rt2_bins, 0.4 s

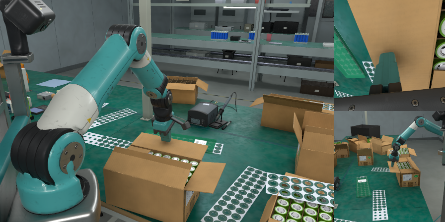R 597 325 181, 14 17 -98, -63 -75 -22, 0. Camera 317 -630 692, 26 89 -37, 96 -28 0

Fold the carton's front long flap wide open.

0 80 71 131 108 146 127 251
